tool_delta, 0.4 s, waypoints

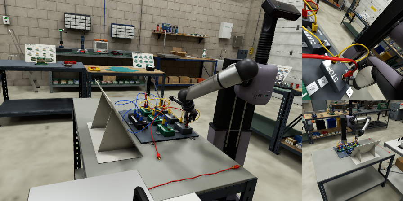R 234 425 1063, -12 98 14, 79 1 61, 7, tips 12 26 104, 14 53 105, 6 38 53, -8 36 47. Base. Camera 503, 2 29 96, 100 -8 0

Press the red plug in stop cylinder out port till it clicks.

R503499484499500501506t501496500i499504500m500498508r500498507 B500500500
